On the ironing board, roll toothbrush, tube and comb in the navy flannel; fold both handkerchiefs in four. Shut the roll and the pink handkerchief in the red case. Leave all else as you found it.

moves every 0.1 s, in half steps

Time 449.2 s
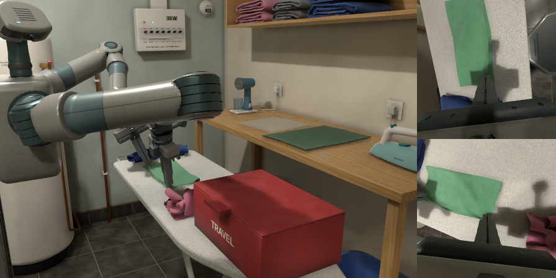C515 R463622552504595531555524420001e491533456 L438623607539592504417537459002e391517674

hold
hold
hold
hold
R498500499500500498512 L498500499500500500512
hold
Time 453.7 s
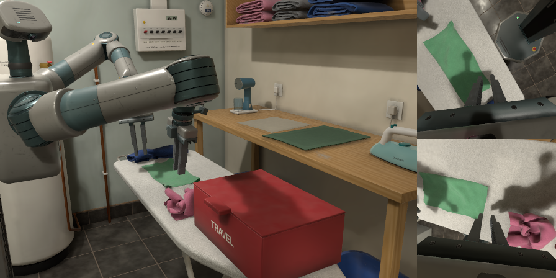C515 R473610547489598515549519415022e488524454 L433610596508599491400508497023e389507670

R542490523491502506500 L529490456508542492500e549488457
R540492521491502506503 L528492454506542492503e547492458
R536494522491504506500 L530494454506542492500
R534494521494504508500 L530496452506542492500
R529496518494504508500 L531496451508540492500
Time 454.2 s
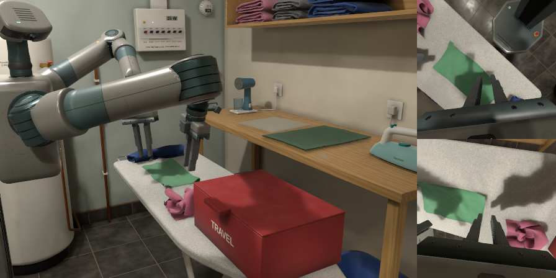C515 R481609551484598510547516413025e490524461 L439609587511599493404512526026e399504661

R524496515494502508500 L531498451508540492500
R520498514491502506500 L533498449509540494500
R515498513491502506503 L531500449509542494503
R512500514491502504500 L533500449511542493500
R508502515493502504500 L532504447511542493500e548500443
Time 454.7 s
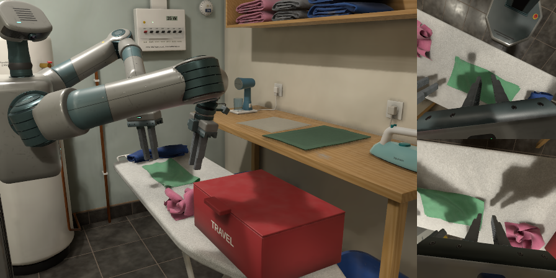C515 R485609554480598505545514412028e491525467 L445609578513599496414514550029e409505652

R504508517493502504500 L534508446511540493500e549502437
R503512520492502502500e504502544 L534512445511540493500
R499516523492502502500e505504548 L536516444513540493500
R496518526492502502500e505508548 L537518442513540493500
R492522529493502504500e506512550 L539522441513540493500
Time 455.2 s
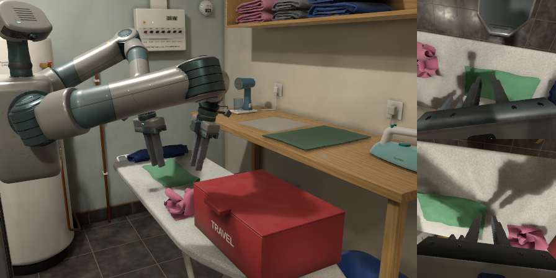C515 R486612558477597500543510410028e492525475 L453612566517599500434511575029e418505638

R490524527 L537524440511540495500
R490524527494500501500 L536524444511538495500
R489522523494500501500 L531522451509534494500
R491518521 L525518459507526494500
R491514514496502501500 L518514471505520497500
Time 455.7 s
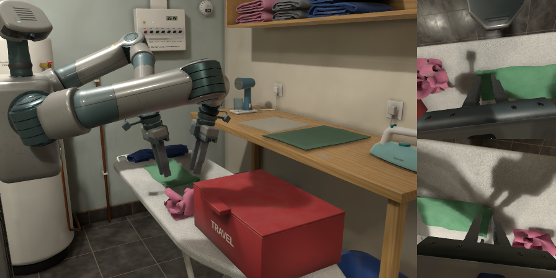C515 R485616562476597496543507410028e493528483 L460616556520598503452507588029e426509626

L510506481503512497500
R495502505 L504502491
R497500503500500500500
hold
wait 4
L497498503
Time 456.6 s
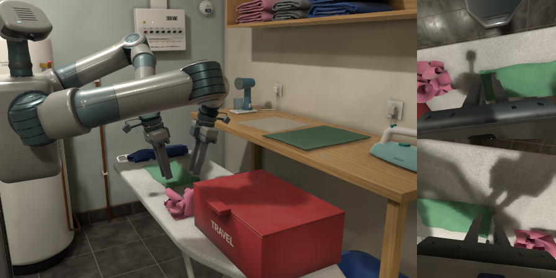C515 R484617564475597495542507410028e493529485 L461617553521598503457507590029e428510623

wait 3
L496498501
hold
hold
L498498500500500502500
R496498501501500498500 L502498500503500503500
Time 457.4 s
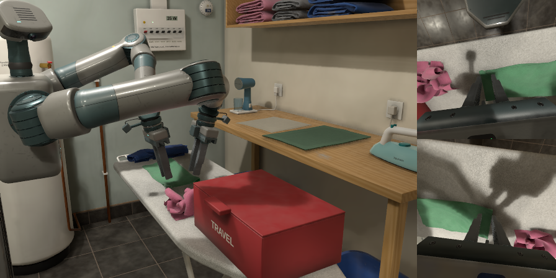C515 R484617564475597495542507410028e493529485 L461617554521598503457506590029e428510623

R496500501503500495500 L504500499504498507500
R496502499504500493500 L505504497506498509500
R498506499506500490500 L507508496509498512500
R498510500507500488503 L505512497512498514503
R498514500509500487500 L504514499512496516500
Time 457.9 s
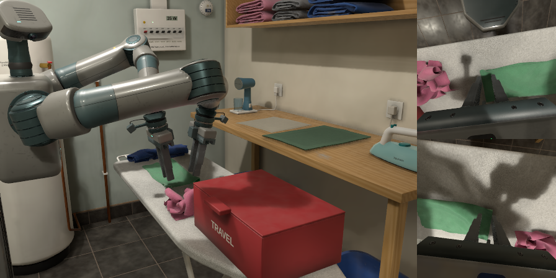C515 R484618563480598498543507410028e493528483 L463618553514599508456499590029e430511619

R498516500507500488500 L500516500510496516500
R498520500506500492500 L498520500
R499522502 L498522500504498507500
R497520503 L499520502502500501500
R497516503 L499516502
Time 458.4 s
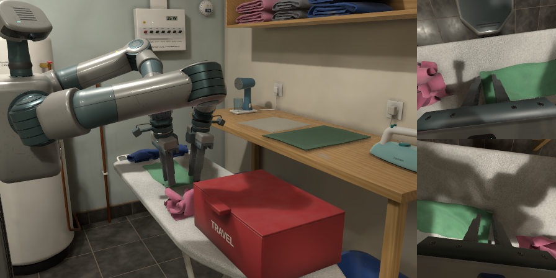C515 R484622563485599502543509410031e493529481 L463622553507599513455492589032e433516615

hold
L496504501
L496500501500500500497
R498498500500500500497 L496500501500500500509
R498498500500500500509
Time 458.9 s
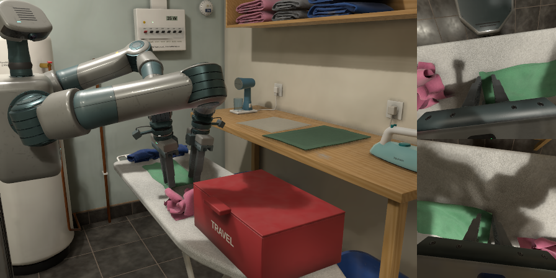C515 R484624564485599502543509410028e493530482 L463624553507599513455491589031e433516614

L498498500
hold
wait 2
R496502501 L496500501
R496504501 L496502501
L498504500
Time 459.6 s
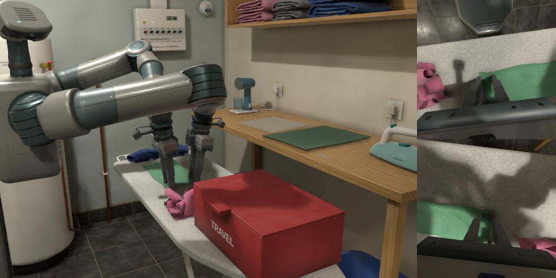C515 R484624564485599502543509410030e493530482 L463624553507599513455491589031e433516614

R496504501 L498506500
R496504501 L499506502
hold
R498502500
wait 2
R498500500498500499500
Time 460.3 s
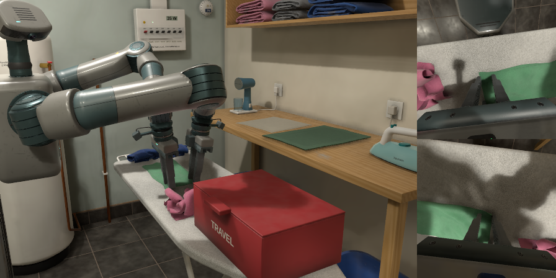C515 R484625564485599502543509410030e493531482 L463625553507599513455492589031e433517615

R498502500495500497500 L499504502498500499500
R498502500493498496500 L499504502495500497500
R498504500492498494500 L499504502493502496500
L499504502493502496500
hold
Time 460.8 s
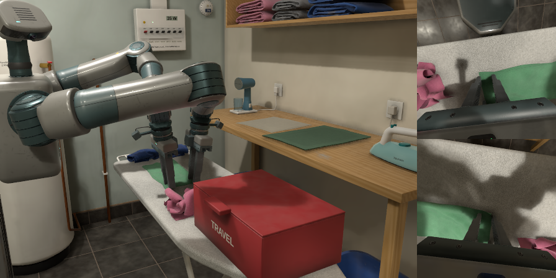C515 R484625564487599499544504410030e493529485 L463625553509599510455495589031e433517617

R498502499498500499500
hold
hold
R498504500498500500494 L497502503500500500494
R496504501
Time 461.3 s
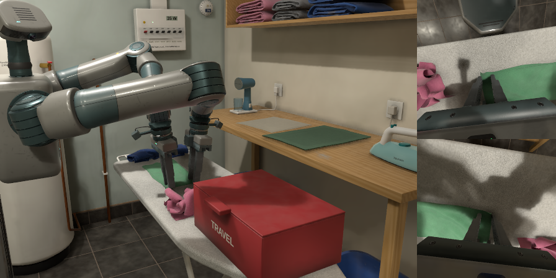C515 R484625564488599498544504410025e493529485 L463625553509599508456497590025e433517618

R497504503498500500490 L497504505500500500495
R495504503 L495504505
R495504503500500500493 L496504507500500500494
R495504503 L494504508
R495504503500500500494 L494504508502500500494
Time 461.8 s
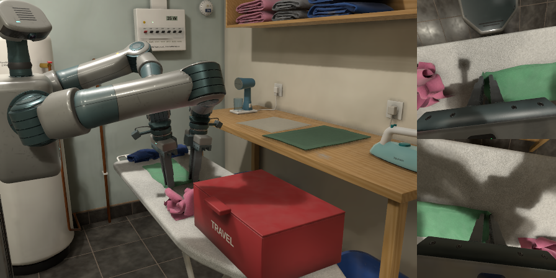C515 R483625564488599498544504410011e493529486 L463625554509599508456497590010e432518619

R495504505 L494504508
R494504508498500500496 L494504508502498500497
L494504510
R494504508500500500500
L494506510500500502500
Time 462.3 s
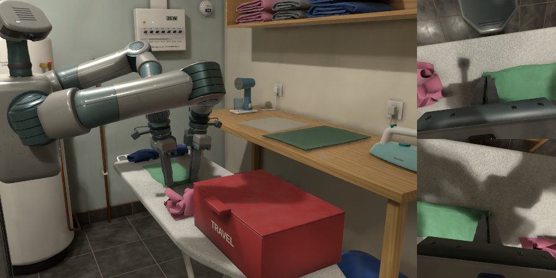C515 R483625565488599497544503410005e493529487 L463625555510599508455497589006e432517619

R493504506 L494504508
R495504505 L494504508
hold
hold
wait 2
R497498503 L495498505
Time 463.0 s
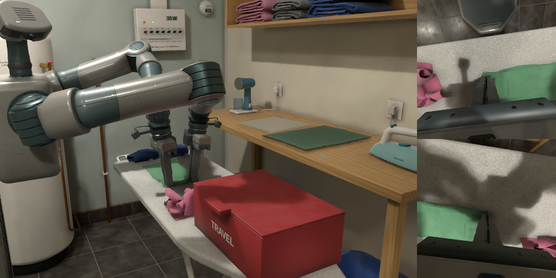C515 R483625566488599498544503410005e493529488 L462625555509599508455497589006e432517620

R497490503 L495492505
R495478505 L494480508502500501500
R493466506502500501495 L494468508502500501495
R492454510 L490456511
R489448515 L489448513502500500500
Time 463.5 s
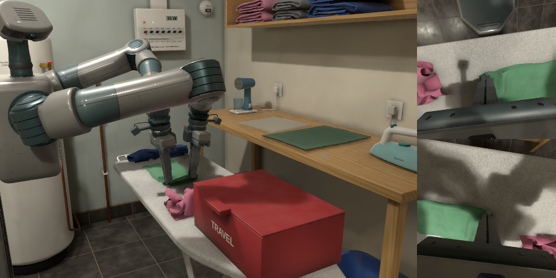C515 R482621567487599498544504410002e493527487 L462621557509599509455495589002e431515621

R487446522500500500500 L486446520500500498500
R484448527498500499500 L484448527498500499500
R481450533495500497500 L481452533496500499500
R480454536495500497500 L478456536496500499500
R480462536495500497500 L480462536495500497500
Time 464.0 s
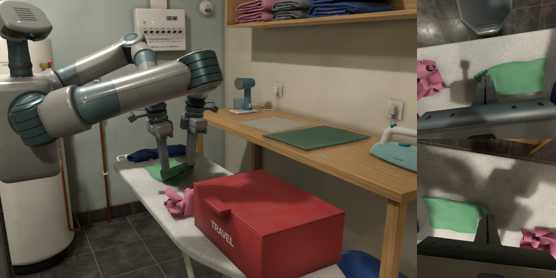C515 R480611572488599497544502410002e491522492 L459612562510599508455497589002e425508628

R481468533496500499500 L481468533
R484476528 L484476527
R489482521498500499500 L487484522e481490525
R491490514 Le487494515
hold
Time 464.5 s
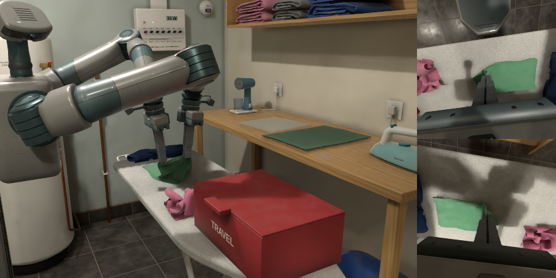C515 R477607577489599495544500410002e489519498 L457607567511599506455499589002e421505634

hold
L496498501
hold
hold
R493494506 L493494506498502499500
R491488513498498499500 L491488513496502499500
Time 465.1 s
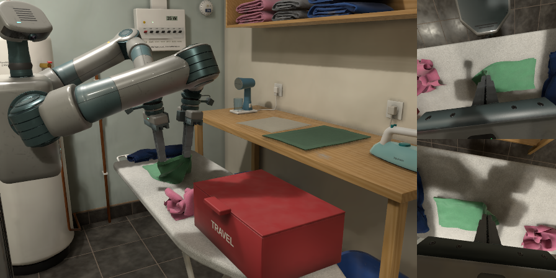C515 R477606578489599495544500410002e489519499 L456607568511599506456499590002e420505635

R484478527495498497500 L484478527493502498500
R478472538493498498500 L478472538493500498500
R471470552493498496500 L471470552491502496500
R466472564490498494500e468480588 L466472564488502495500e435496588
R462478571488498493500 L462478571486502493500
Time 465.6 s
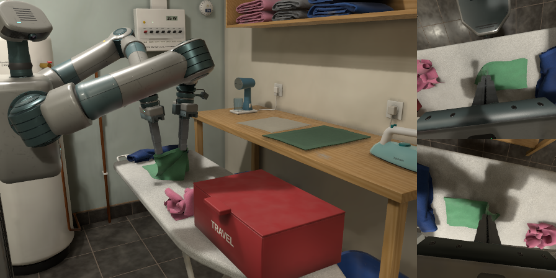C515 R473602586491599489545494411002e486516509 L452602576513599500457506590002e412504646

R461488575488498493500 L461488575486502493500
R459504576488498493500 L459502576486502493500
R460516573488498493500 L460516573486502493500
R462526571486498493500 L462526571486502493500e416546594
R463532569486498491500 L463532567486502493500
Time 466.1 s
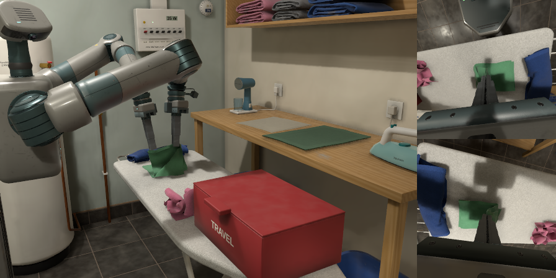C515 R465604601496598480546484413002e477516530 L445603591518598490459517589002e396509667

R464540564486498491500 L464540564486502493500
R467546559486498491500 L467548559486502493500
R470554555486498491500 L470556555484502492500
R475560549486498491500 L473560550484502494500
R477560541487498491500 L475560541486502493500e429568554
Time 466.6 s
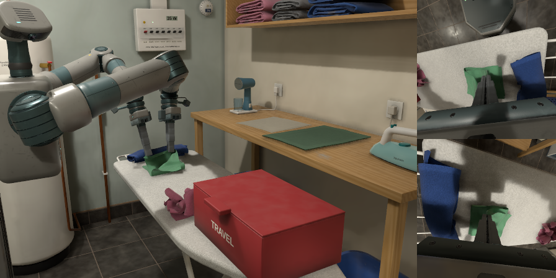C515 R459614613502595469546472416002e466525550 L439614603523595479461529587002e379522682

R479554534490498492500 L479554534488502495500
R485544524492498494500 L485544524493500496500
R489534515 L489534515495500497500
R494520508 L494520508497500497500
R497510503498500499500
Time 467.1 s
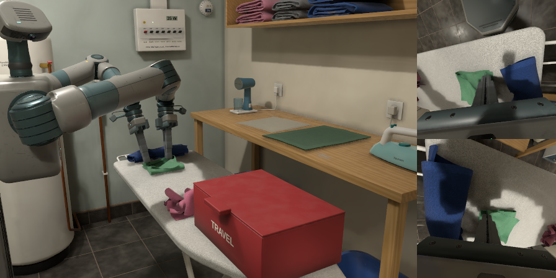C515 R457621618505594465546467417002e459532560 L436621608525593474462534586002e370530688

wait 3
R499498496
hold
hold
R501498496 L501498496
R501498494 L501498494
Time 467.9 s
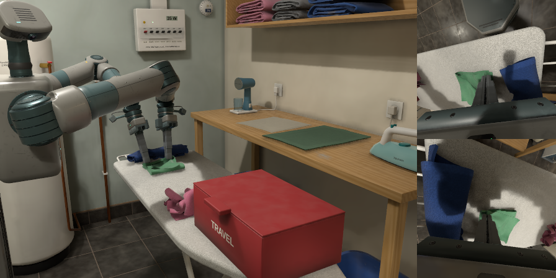C515 R457622618505593464545466418002e458533561 L436622608526593474463535586002e370531689

hold
hold
hold
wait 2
R499498496500500500511 L500500498500500500512
hold
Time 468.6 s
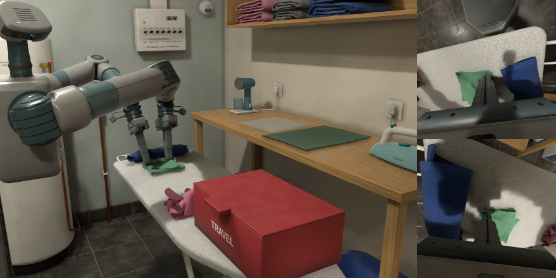C515 R457622618505593464545466418004e459533560 L436622608526593474463535586014e370531688

hold
L499498496
R500498498
R498496500502500501500 L498498499502500501500
R497496503505500503500 L497498503507500502500
R494494508510502506500 L494500508510498506500
R493492512512502507500 L491498513514498507500
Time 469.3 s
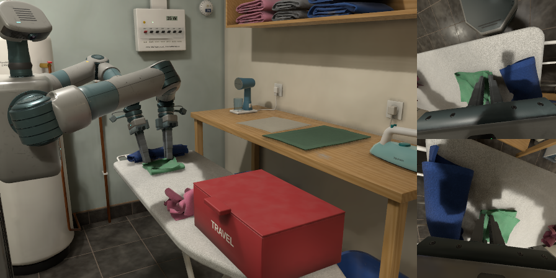C515 R457622618504594466546468417013e460533560 L436622608525594476462532587014e371530688

R489492521516502508500 L488498517516498508500
R488490526516502508500 L485494522516498508500
R488486526518502508500 L483488523516498508500
R491480521516502506500 L484482520512498507500
R493474514514502507500 L487474513509498504500
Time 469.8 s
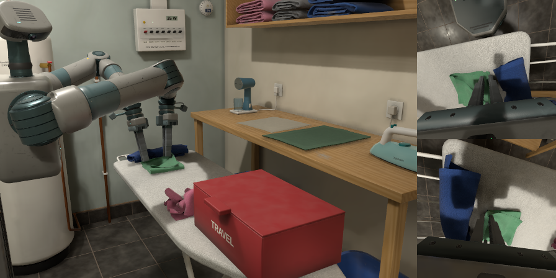C515 R455620623498597476546480414013e462532557 L433621613520597486459521589014e373526686

R494470510510502506503 L490472509507498502503e493470496
R497470505507502504500 L493470504e494474493
R499472502507500502500 L494474501505500503500
R498478500 L496478501
R498484499 L498484499
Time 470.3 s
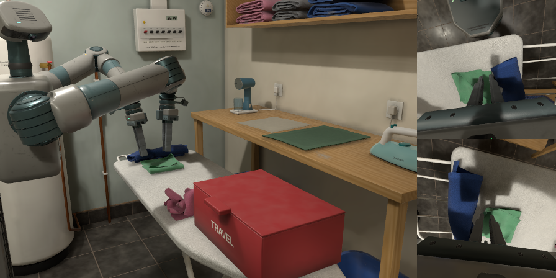C515 R454615625496598482546486412016e464529554 L432616614518598490458517589017e372521685

hold
L500494498
hold
hold
hold
R505492495505498503500
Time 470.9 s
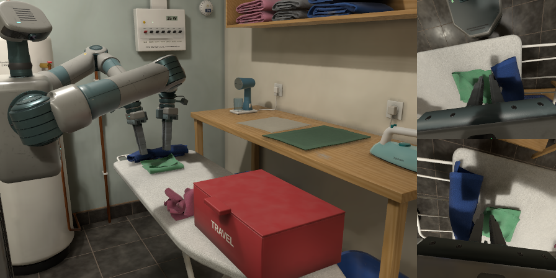C515 R454614625495598482546486412016e464528554 L432615614518598490458517589017e372520685

R512486491507496504500 L500496498500500500497
R521478485513492509500 L500494498
R530474478517486512503 L500492498500500500497
R536470471522482515500 L502492500
R543468465527478516500 L502492501
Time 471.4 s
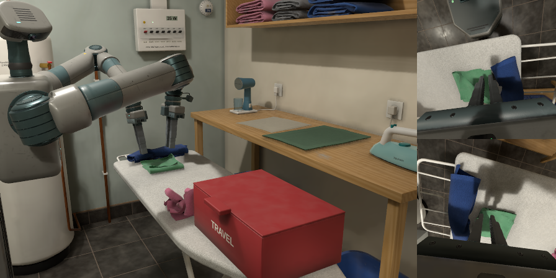C515 R459610622490599492553498415019e471527545 L432614615518598490459517589013e372520685

R544468461529476518500 L504494501
R545470456529476520504 L507496502498500500497
R542476453530476522500 L507496502
R539482447530476522500 L509498504
R535488442528476522500e552536393 L511498503
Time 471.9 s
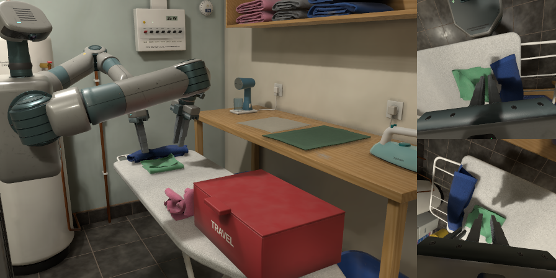C515 R468605613476597509565523428023e484530525 L434613616518598489458518589009e371520685

R532492435528478522500 L514498505499498502500
R530498429524480521500 L516500506
R530504427522482522500 L518500508499500502503
R529508425520484522500 L521502509499500502503
R529512425520486522500 L523504509498500500488
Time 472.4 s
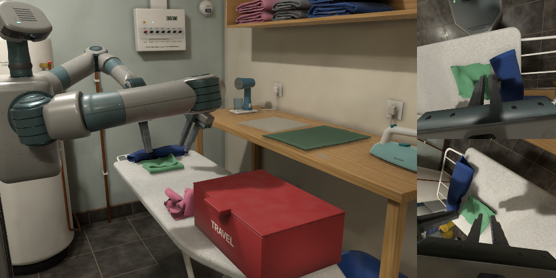C515 R474606600461590520569543442023e492538504 L437614617516598488458518589012e372521685

R529516425520486522500 L525508510498500500500
R528520427520484522500 L525510510
R524524437522482523500 L525514510499500502500
R516526449525482525500 L523518511
R507528468524482523500 L516528508e518516498
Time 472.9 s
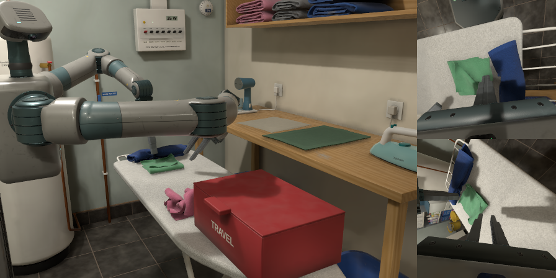C515 R479610588446580526567559455023e495551487 L442616620515598486458519589000e374524685

R500526484521484520500 L509538504e520522497
R495520495518488514500 L504540501e518518498
R494514499513492509500 L500534500
L500522500
hold
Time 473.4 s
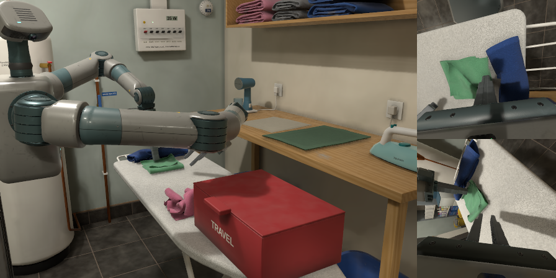C515 R479614586436571531564571469023e495560485 L444623620515598486458519589000e377527685

R498500499
hold
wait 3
R499498502 L498498500
hold
hold
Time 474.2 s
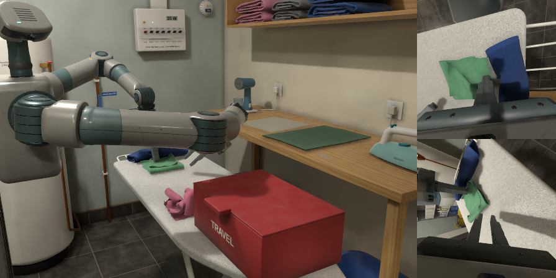C515 R479614587436571531563571469023e495561485 L444624620515598486458519589000e377527685

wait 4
L498500499
R498500499
L500502498
hold
R498498499 L500500498
hold
